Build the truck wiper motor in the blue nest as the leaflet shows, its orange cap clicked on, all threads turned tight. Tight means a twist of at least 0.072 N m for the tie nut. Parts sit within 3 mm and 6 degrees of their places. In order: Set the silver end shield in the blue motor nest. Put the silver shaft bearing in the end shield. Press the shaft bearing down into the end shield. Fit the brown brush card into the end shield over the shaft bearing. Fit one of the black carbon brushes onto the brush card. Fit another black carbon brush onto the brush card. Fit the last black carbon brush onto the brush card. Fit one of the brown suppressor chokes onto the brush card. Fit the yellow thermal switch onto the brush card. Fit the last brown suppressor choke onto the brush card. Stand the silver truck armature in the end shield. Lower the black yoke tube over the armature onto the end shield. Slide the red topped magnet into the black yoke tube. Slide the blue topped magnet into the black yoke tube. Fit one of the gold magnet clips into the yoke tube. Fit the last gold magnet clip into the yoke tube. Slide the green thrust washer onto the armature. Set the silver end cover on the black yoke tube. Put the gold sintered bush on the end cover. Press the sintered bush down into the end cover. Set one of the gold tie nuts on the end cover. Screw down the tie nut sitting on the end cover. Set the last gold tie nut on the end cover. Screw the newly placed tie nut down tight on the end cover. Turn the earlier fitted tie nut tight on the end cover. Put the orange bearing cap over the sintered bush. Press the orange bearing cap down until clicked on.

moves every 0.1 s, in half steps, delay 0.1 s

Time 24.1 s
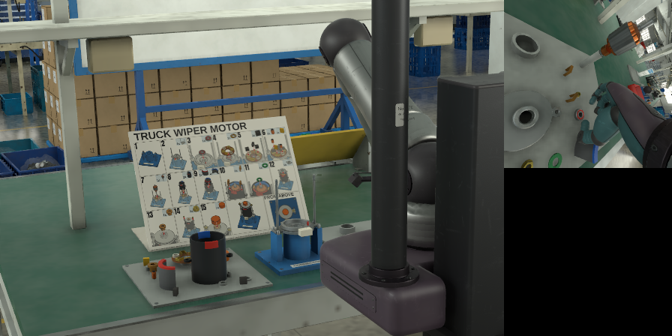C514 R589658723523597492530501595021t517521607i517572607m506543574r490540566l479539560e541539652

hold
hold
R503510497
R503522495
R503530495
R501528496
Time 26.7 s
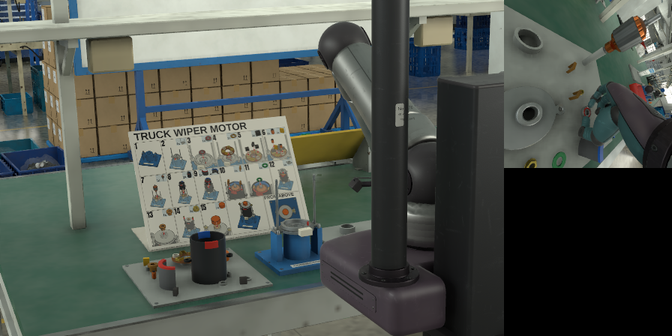C514 R589660722523597492530501596011t518528607i518564608m506544567r490541560l479540554e541540653

R502480499
hold
hold
hold
R495476497500498500500
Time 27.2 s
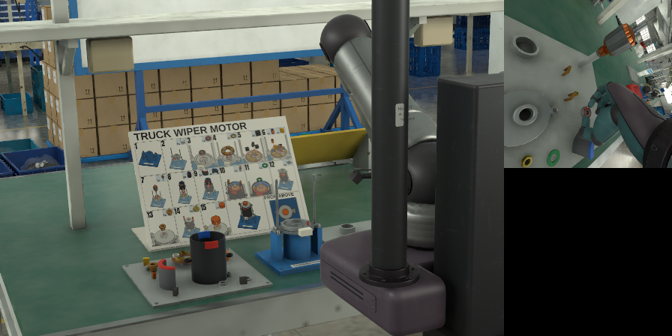C514 R589656722523597492530501595011t518528607i518564608m506544567r490541560l479540554e542537651

R486452493500494500500
R463426487500486500500
R443414480500480500500
R423408475500474500500
R411412470500468500500
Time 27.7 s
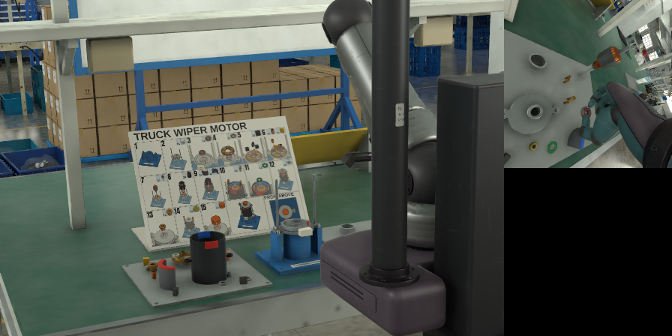C514 R582643720524597494521501598011t518528607i518564608m506544567r490541560l479540554e542528643

R404418468498466501500
R400424467498464501500t499502499
R398428467498462501500i501496498r500501499
R396432466501462502500t499501499i500497498
R393436464501462502500t500501499r499500500
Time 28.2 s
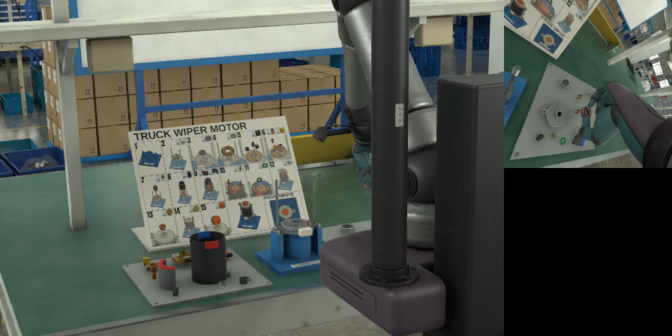C514 R560625713525597501493501600011t517528607i518564608m506544567r490541560l479540554e544514624

R391440463501460502500
R389444464500460500500
R389448464498460501500m500500501l500500501
R391458465498462501500
R400468467500464500500
